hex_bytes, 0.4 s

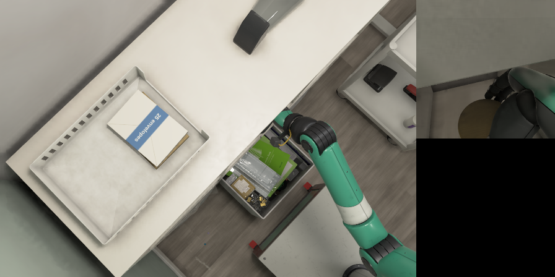R 118 1207 259, -52 85 -8, -19 -2 98, 102, tips 23 -3 153, 31 120 154, 6 119 154. Camera 2125, 0 99 15, 100 0 0

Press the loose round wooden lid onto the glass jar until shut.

7997FB77E8008008000007F37B57E77F484A7F4800852801
